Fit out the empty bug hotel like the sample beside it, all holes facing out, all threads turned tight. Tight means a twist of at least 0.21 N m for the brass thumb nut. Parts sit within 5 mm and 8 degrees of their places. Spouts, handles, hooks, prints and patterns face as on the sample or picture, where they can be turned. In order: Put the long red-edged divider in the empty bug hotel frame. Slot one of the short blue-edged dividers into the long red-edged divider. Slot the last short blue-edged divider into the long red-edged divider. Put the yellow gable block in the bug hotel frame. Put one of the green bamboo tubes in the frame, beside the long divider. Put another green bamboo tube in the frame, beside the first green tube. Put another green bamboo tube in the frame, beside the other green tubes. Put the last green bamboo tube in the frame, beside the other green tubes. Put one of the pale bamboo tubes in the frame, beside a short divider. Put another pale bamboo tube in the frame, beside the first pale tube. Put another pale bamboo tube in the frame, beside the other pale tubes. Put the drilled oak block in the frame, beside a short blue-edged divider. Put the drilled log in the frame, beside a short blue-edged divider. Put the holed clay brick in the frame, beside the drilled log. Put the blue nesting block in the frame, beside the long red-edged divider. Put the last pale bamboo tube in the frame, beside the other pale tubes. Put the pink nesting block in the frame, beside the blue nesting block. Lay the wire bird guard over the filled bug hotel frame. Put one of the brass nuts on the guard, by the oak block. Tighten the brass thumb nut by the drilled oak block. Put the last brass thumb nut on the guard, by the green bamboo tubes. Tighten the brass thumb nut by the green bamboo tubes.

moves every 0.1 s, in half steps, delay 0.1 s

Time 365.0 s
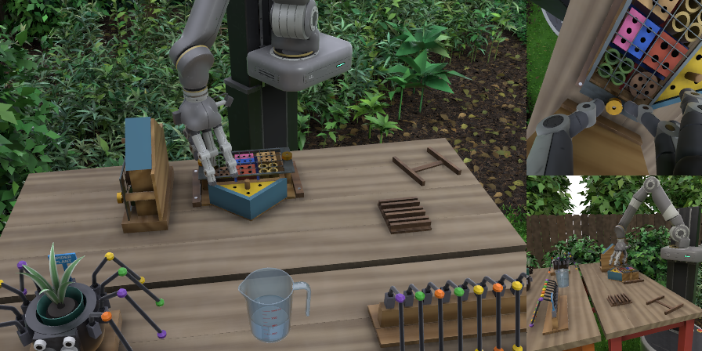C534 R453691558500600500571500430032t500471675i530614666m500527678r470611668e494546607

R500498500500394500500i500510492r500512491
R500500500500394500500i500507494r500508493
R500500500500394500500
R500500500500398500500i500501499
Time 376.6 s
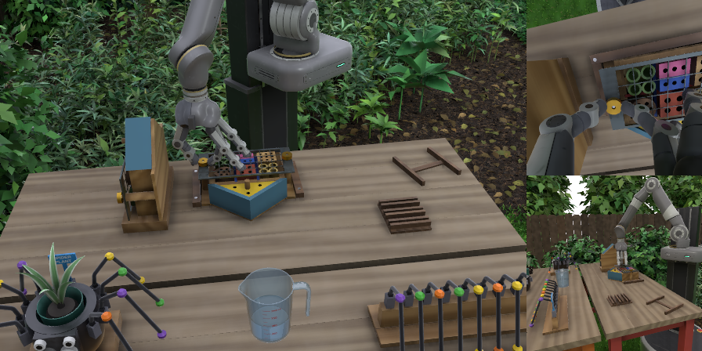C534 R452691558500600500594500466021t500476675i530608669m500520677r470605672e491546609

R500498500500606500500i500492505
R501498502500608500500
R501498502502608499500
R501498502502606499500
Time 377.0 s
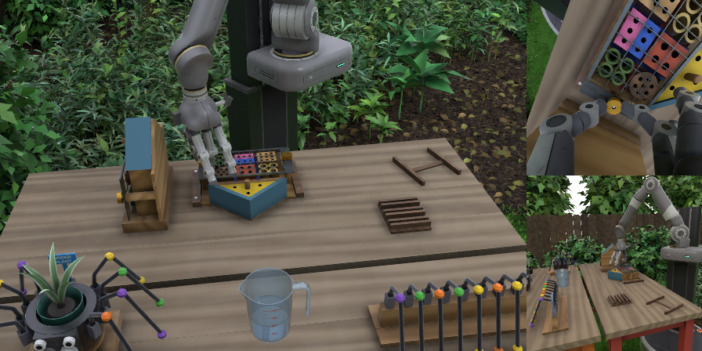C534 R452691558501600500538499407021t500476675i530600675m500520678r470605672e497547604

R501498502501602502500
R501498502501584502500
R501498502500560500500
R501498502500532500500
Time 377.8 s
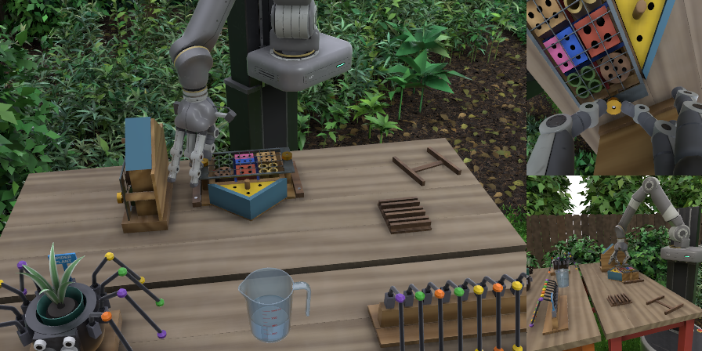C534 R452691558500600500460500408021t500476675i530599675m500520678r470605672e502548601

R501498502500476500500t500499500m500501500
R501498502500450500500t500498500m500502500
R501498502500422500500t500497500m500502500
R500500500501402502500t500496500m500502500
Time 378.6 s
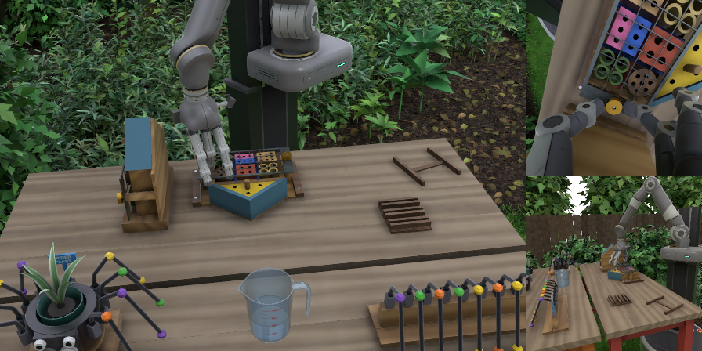C534 R452691558500600500563500422032t500471675i530603673m500526678r470609670e494546607

R500500500500394500500i500514490r500512491
R500500500500394500500i500512491r500509493
R500500500500394500500i500508493
R500498500500396500500t500499501i500505496r500503497
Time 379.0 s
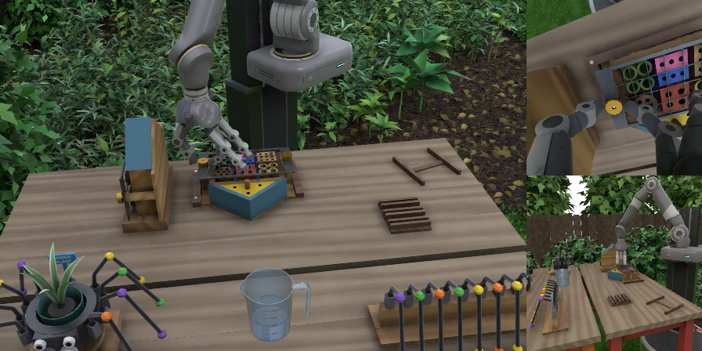C534 R453691558500600499600500494033t500471675i530621660m500527678r470622659e488546611

R500500500500414500500i500502498
R500500500500440500500i500504496
R500500500500468500500
hold
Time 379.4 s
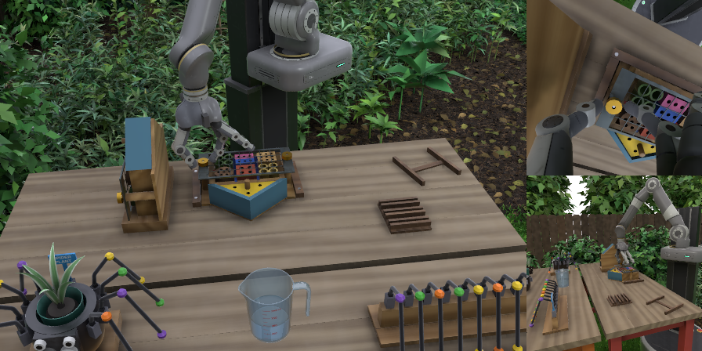C534 R452691558500600500586500550034t500470676i530622659m500527678r470624657e485546613

Ri500503497
hold
Rt500505500m500496500
Rt500506500m500495500
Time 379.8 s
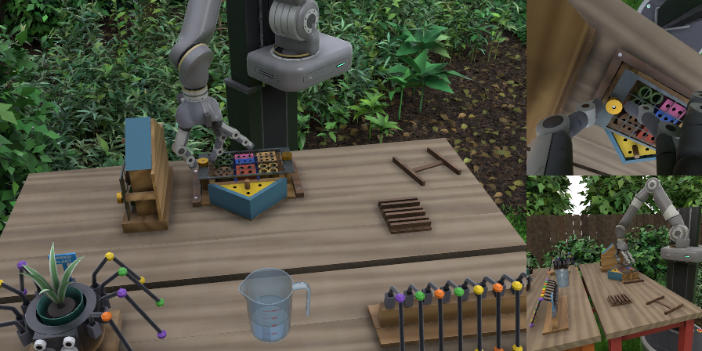C534 R452691558500600499586500552033t500471676i530621660m500526678r470624657e485546613

Rt500506500m500495500
R500500500503502501500t500502499m500497499
Rt500506498i500502498m500491497r500497503
R500500500500502500500t500511496i500498502m500483494r500493506
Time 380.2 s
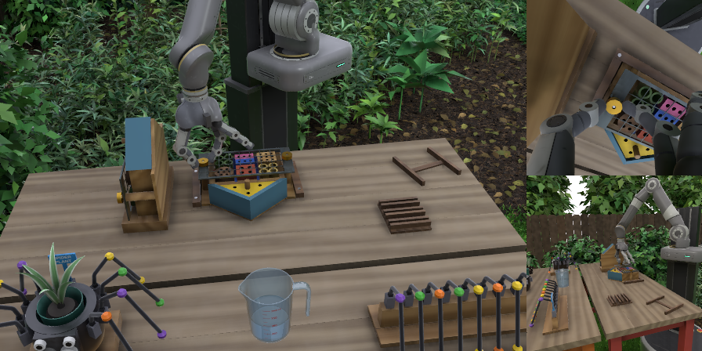C534 R452691558500600501586500551024t500475676i530620661m500522678r470624657e485546613

R500500500500506500500t500514495i500494504m500479492r500493506
R500500500500524500500i500493505r500492506
R500498500500548500500t500514495i500492506m500480492r500492506
R500498500500576500500t500514495i500492505r500492506
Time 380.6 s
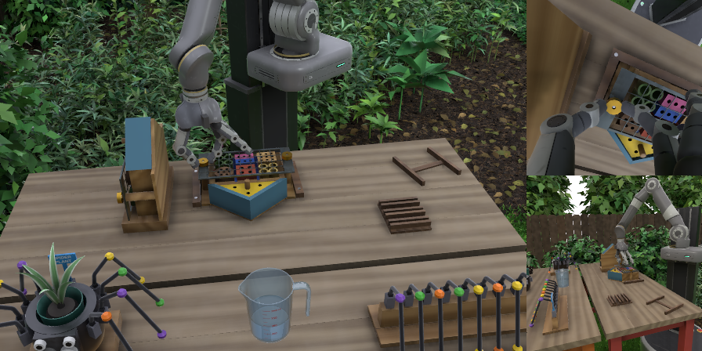C534 R452691558500600501595500533021t500476675i530613667m500520677r470615665e486546612

R500498500500596500500i500492505r500492505
R500498500500604500500r500492505
R500498500501608502500i500493504r500493504
R500498500501608502500r500492504
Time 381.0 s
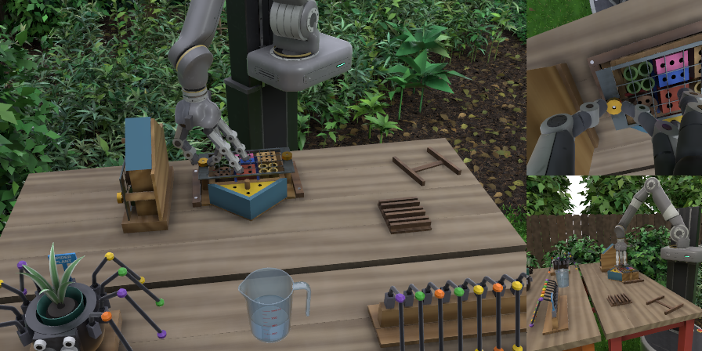C534 R452691558500600501590500456021t500477675i530604672m500521677r470605671e491546608

R501498502498606501500
R501498502498606501500i500496502r500494503
R500498500500608500500r500494502
R500498500500606500500
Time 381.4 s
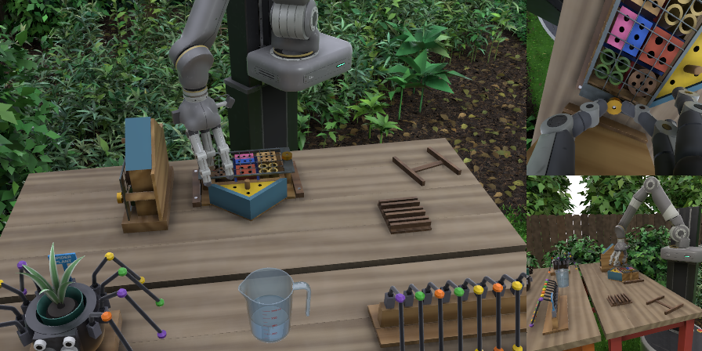C534 R452691558500600500527500404021t500477675i530599675m500521677r470597675e496547605

R501498502501602502500
R501498502501584502500i500498501
R501498502500560500500e521504484
R501498502500530500500
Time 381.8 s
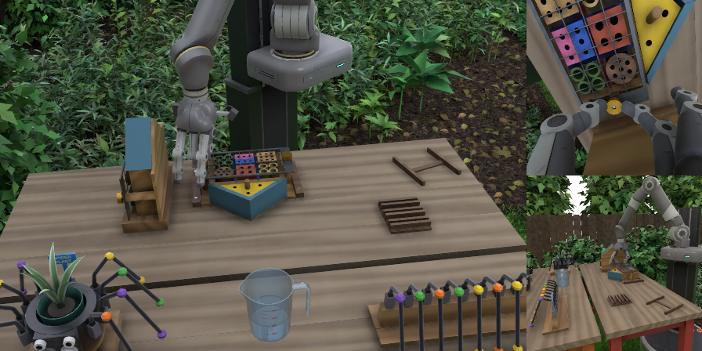C534 R452691558500600500464500407021t500477675i530597676m500521677r470594676e502548601

R500498500500508500500
hold
hold
hold
hold
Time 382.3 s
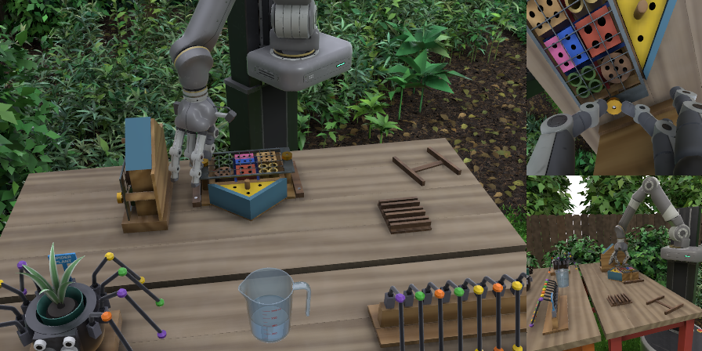C534 R452691558500600500461500408021t500477675i530597676m500521677r470594676e502548600

R501496502
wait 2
Rt500510496m500484494
R501498502499498498500t500503499m500494498
R501498502499478498500t500499500m500501500
R501496502500450500500t500498500m500502500
R500498500500422500500t500497500m500502500
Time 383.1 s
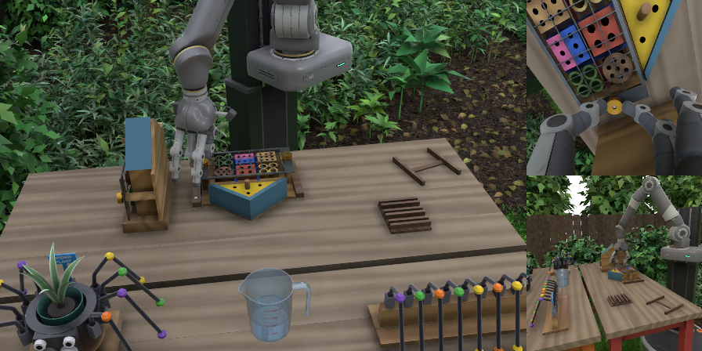C534 R452691558500600500473500404025t500476676i530597676m500523678r470594676e501547602

R500500500500402500500t500496500m500502500
R500500500500394500500i500504498m500502500r500504498
R500500500500394500500i500512494m500502500r500512494
R500500500500394500500t500498500i500516490m500502500r500516492
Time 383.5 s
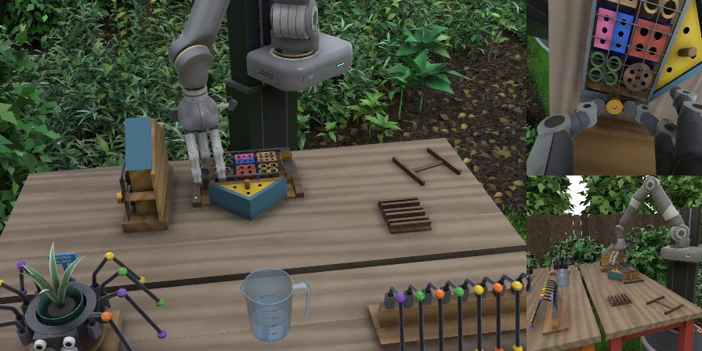C534 R452691558501600500546500411031t500472676i530599675m500526678r470596675e495546606

R500500500498394501500i500518488r500520488
R500498500498394501500i500511491
R500498500500392500500r500512491
R500500500500394500500i500506495r500508494
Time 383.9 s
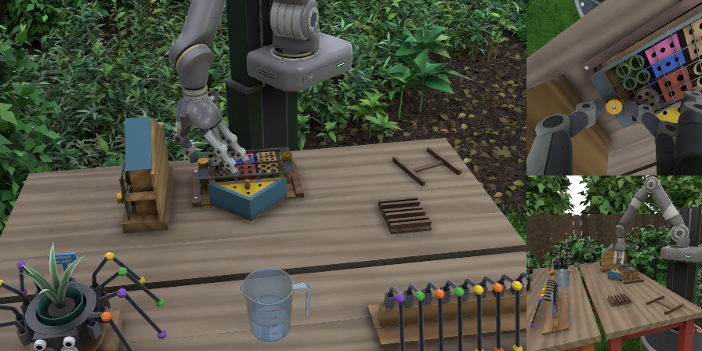C534 R452690558500600500597500474034t500470676i530615665m500527678r470617663e489546610

R500502500500398500500i500505496r500506495
R500500500500416500500
R500500500500438500500i500505496
R500500500500468500500i500505496r500503497
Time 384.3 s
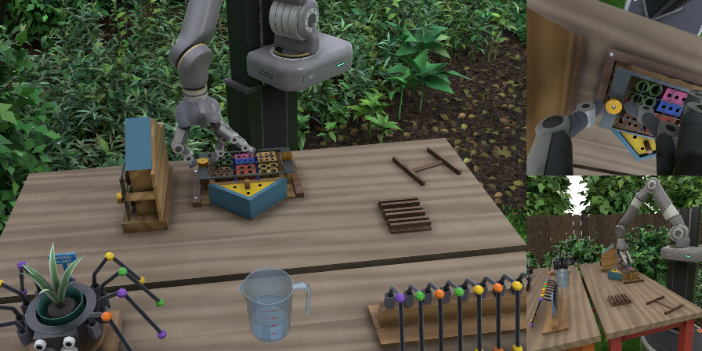C534 R452690558500600500590500544034t500470676i530617663m500527678r470622660e485546613

R500500500500490500500i500505496
Ri500505496
hold
hold
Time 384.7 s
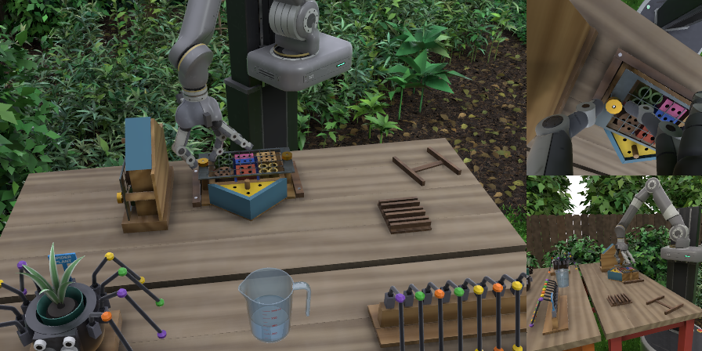C534 R452691558500600500585500552034t500470676i530623659m500527678r470622660e485546613

Ri500502498r500504496
hold
R500502500
Ri500503497
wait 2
R500498500500502500500t500505500i500502498m500495500r500503497
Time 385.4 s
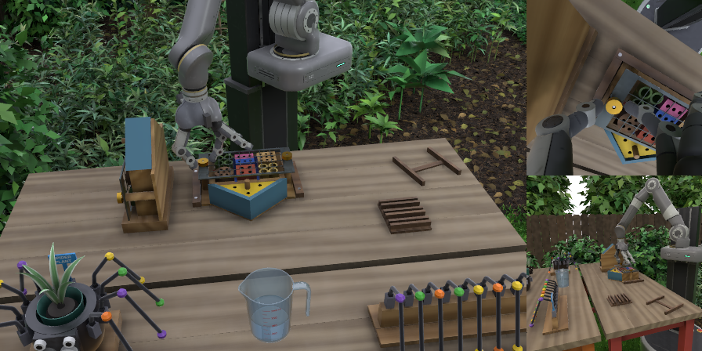C534 R452691558500600500585500552034t500470676i530623659m500527678r470622660e484546613

hold
R500500500500502500500m500495500
Rt500501500m500499500
R500500500500502500500t500505498i500501499m500491497r500502498
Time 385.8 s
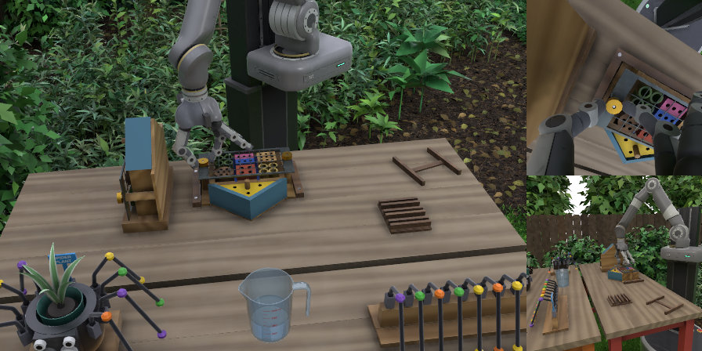C534 R452691558500600500586500551026t500474676i530622660m500523678r470621660e485546613

R500500500500506500500t500511497i500498502m500483494r500498501
R500500500500524500500t500514495i500494505m500479491r500494504
R500498500500548500500i500492506m500480492r500494505
R500498500500576500500t500513495i500492506m500479492r500496503
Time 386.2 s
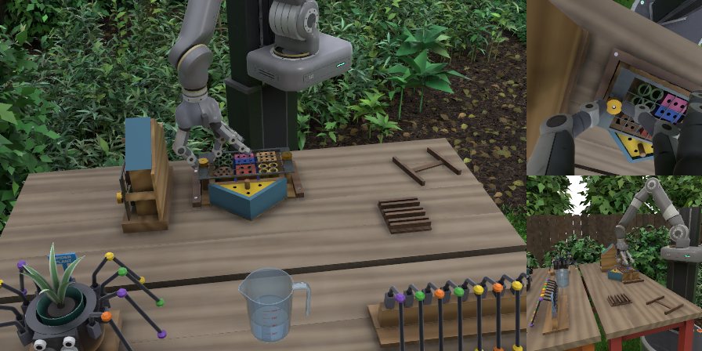C534 R452691558500600500595500533021t500476675i530616665m500521677r470611668e486546612

R500498500500596500500i500494505r500498501
R500498500500604500500i500493504r500498501
R501498502500608500500i500496503
R501498502500608500500
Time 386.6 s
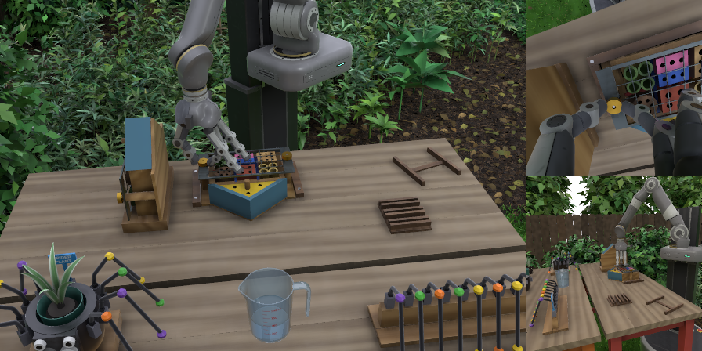C534 R452691558500600500590499456021t500476675i530605672m500520677r470604673e491546609

R500498500500606500500
R501498502500606500500
R501498502502608499500
R501498502502608499500
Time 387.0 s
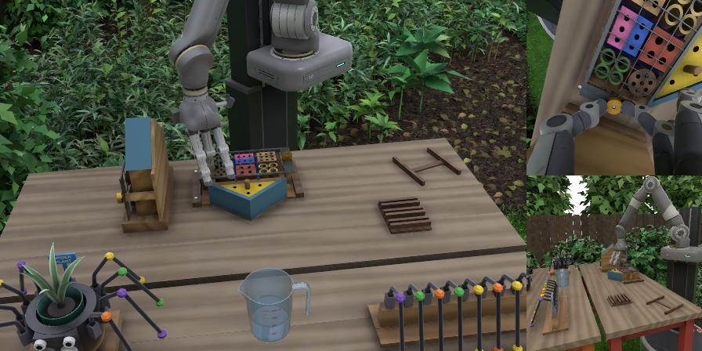C534 R452691558500600500528500404021t500477675i530608671m500521678r470604673e496547605

R501498502500602500500
R501498502500582500500
R501498502500560500500
R501498502500532500500
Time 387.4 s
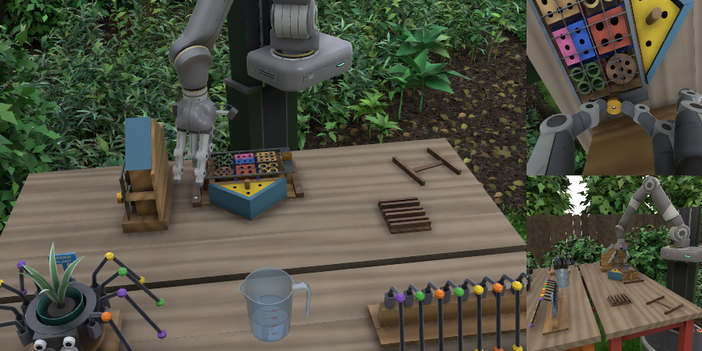C534 R452691558500600499464500407021t500477675i530608671m500521678r470604673e501547602

hold
hold
Rt500509497m500484494r500503498
R500498500501498502500t500503499m500494498r500501499
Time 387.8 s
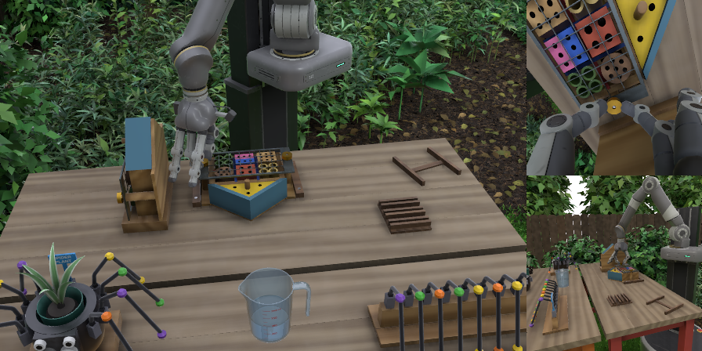C534 R452691558500600499461500408021t500477675i530608671m500521678r470603673e502547601

R500498500501478502500t500499500m500501500r500501500
R501498502500450500500t500498500m500502500
R501500502502422499500t500497500m500503500
R500500500502402499500t500497500m500502500r500501500
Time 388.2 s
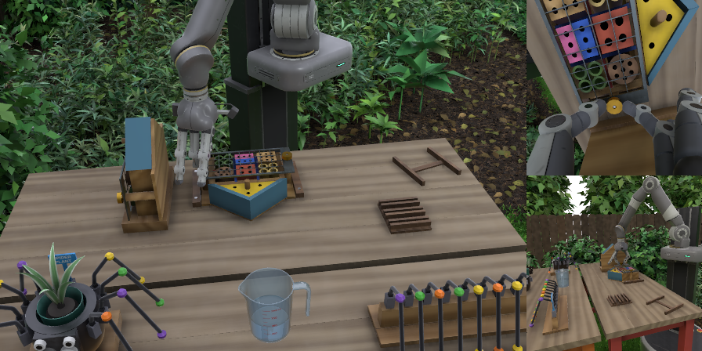C534 R452691558500600500496500400027t500474675i530608671m500524678r470603673e499547603

R500500500500394500500t500497500i500502499m500503500r500502499
R498500501500394500500i500507495r500508495
R500500500500394500500r500513491
R499500498500394500500t500499501i500512490r500509493
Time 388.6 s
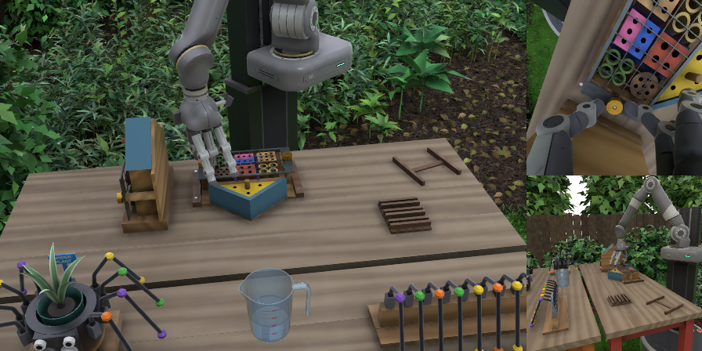C534 R452691558500600500571500429032t500472675i530612668m500527678r470610669e493546607

R500500500500392500500r500512490
R500498500500394500500i500509492r500510492
R500500500500394500500t500499500
R500500500500398500500r500509493
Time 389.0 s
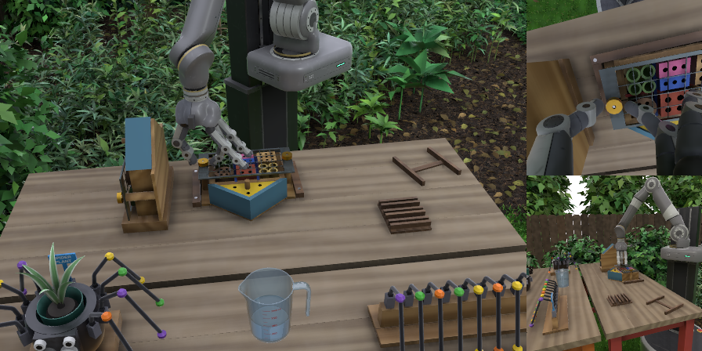C534 R452691558499600500600501505033t500471676i530616664m500527678r470620661e488546611

R500500500500416500500i500507494
R500500500500438500500i500507494
R501500502502466499500i500507494r500502498
hold
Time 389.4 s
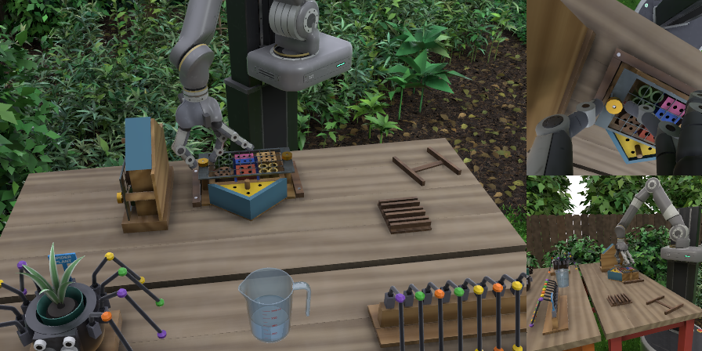C534 R452691558500600500586500552034t500470676i530621661m500527678r470623658e484546613

Ri500505496r500502498
Ri500502498
Rt500504500m500496500r500502498
R499502498501502494500t500505500m500495500
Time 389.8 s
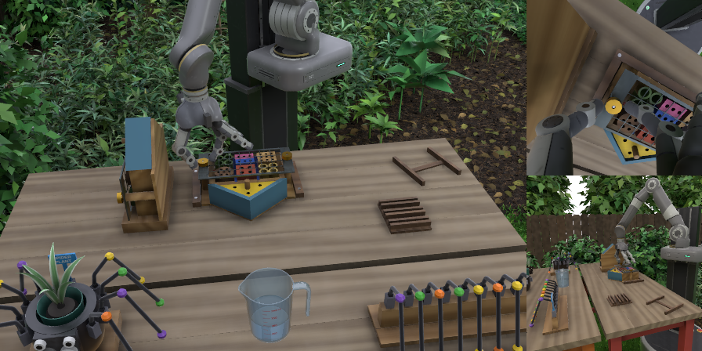C534 R452691558500600501586500552033t500471676i530624657m500527678r470622659e484546613

R499504498503502491500t500505500m500495500e489510490
R499502498503500493500t500505500m500495500
Rt500505500m500499500
Rt500505498i500499500m500491497
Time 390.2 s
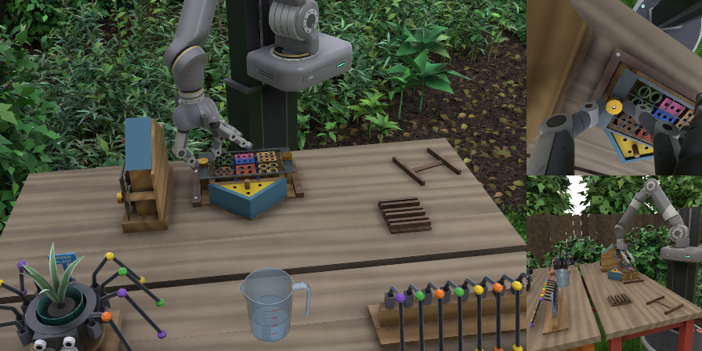C534 R452691558504600502586495551025t500475676i530624657m500523679r470622660e483547612

R501500502500502500500t500517493i500495504m500474489r500499500
R503500501500514500500t500527487i500493506m500460478r500496503
R502500499500528500500t500530485i500492506m500457475r500493505
R500498500500532500500t500530486i500492506m500457476r500495504
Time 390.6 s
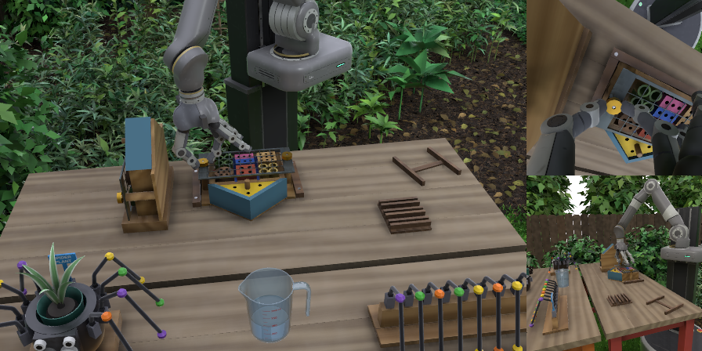C534 R452691558505600502591495541019t500477675i530618663m500520677r470613667e483547612

R501498502500534500500i500492506r500497502
R501498502500534500500i500492505m500457476r500499501
R501498502500534500500i500492505r500498501
R501498502500534500500i500492505r500497502
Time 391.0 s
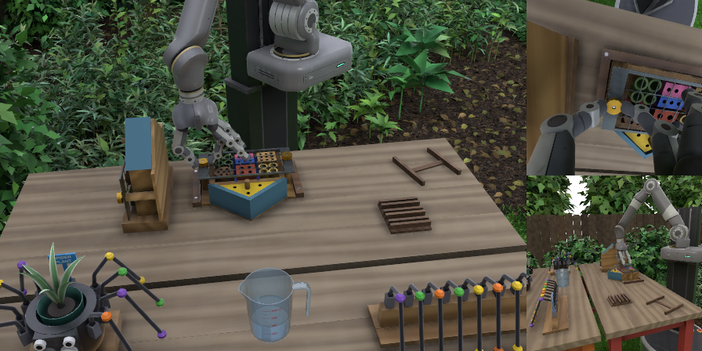C534 R452691558505600501598495517019t500477675i530607669m500519677r470609669e485547611

R503498501500534500500i500492505
R503498501500534500500i500492504r500497502
R503498501500536500500i500493503r500498501
R501498502500536500500
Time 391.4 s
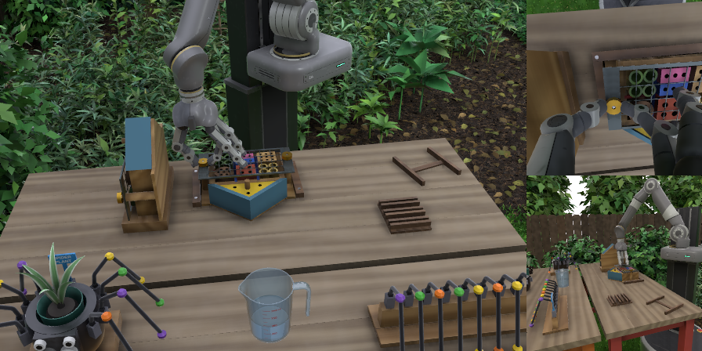C534 R452691558505600499599495491019t500477675i530598675m500519677r470606672e486547610

R502498499500534500500i500497502r500499500
R502498499500534500500i500498501r500498501
R502498499500534500500r500496502
R503498501500520500500
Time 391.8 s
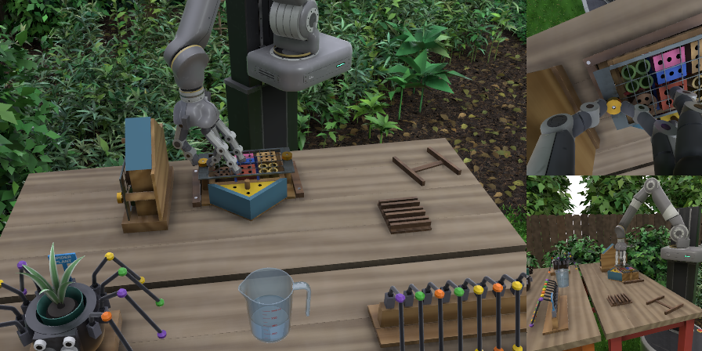C534 R452691558504600498594495466019t500477675i530595676m500519677r470603673e488547610

Rr500496502
hold
Rr500497501
Rt500523491m500467484
R503498501500504500500t500508497m500488496r500501500
Rt500499500m500501500r500502499
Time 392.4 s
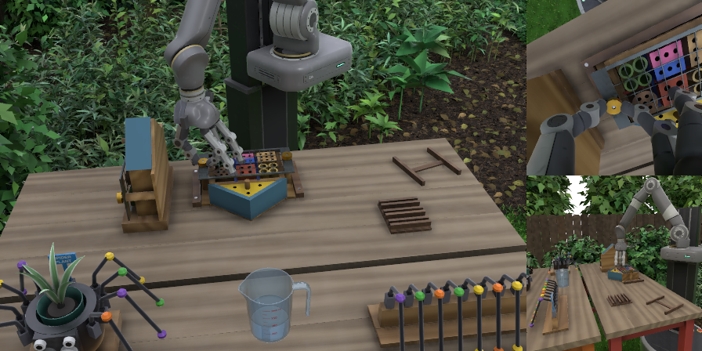C534 R452691558504600498593495463020t500477675i530594676m500520677r470599675e488547610

Rt500498500m500502500
Rt500498500m500503500
R500500500t500497500m500503500
Rm500503500
hold
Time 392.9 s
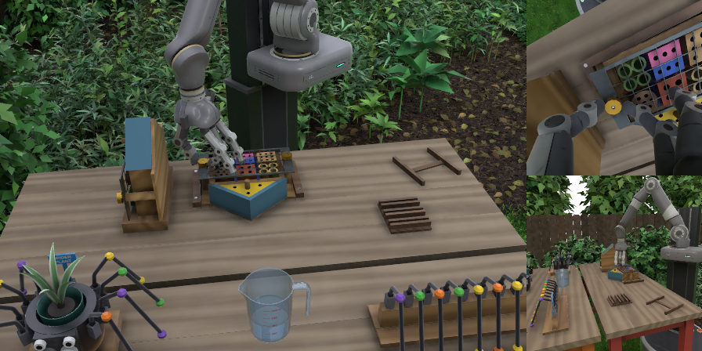C534 R453691558504600498592495462029t500472676i530594676m500524678r470600674e489546610

Ri500511494m500503500r500510495
Rt500499500i500517491r500516490
R500498500502500503500i500517490r500515490
R500496500504496507500t500499500i500515490m500501500r500513490
R500496500502472506500i500513490r500510492
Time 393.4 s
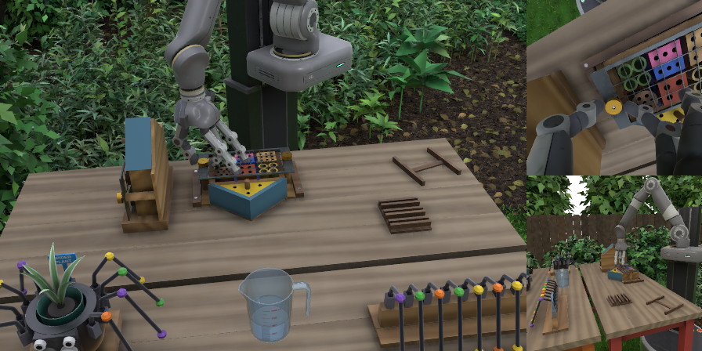C534 R452691558503600499593497463032t500471676i530611667m500527678r470616665e490546609

R500498500499444503500i500510492
R498500501501418502500i500507495m500501500r500503497
R498502501500402500500r500502498
R500500500500412500500
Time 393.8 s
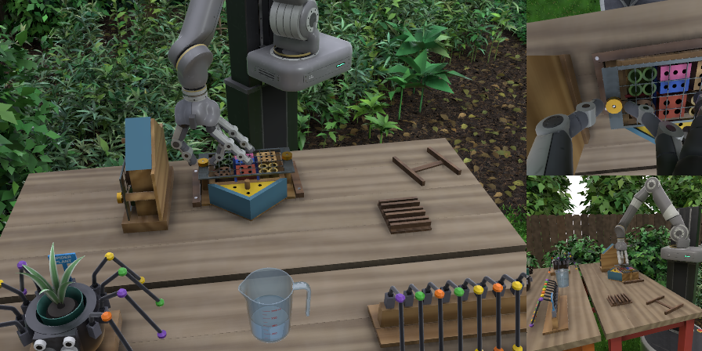C534 R452691558500600500599500512034t500471676i530624657m500527678r470623658e487546611

R500500500500430500500
R502500499500460500500
R500500500
hold
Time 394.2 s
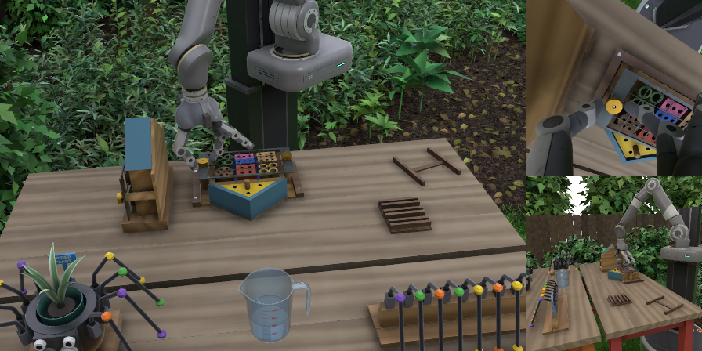C534 R452691558500600500585499553034t500471676i530625657m500528678r470624657e485546613

hold
R501500502501502494500t500504500m500497500
R501502502503502491500t500505500m500496500
Rm500496500
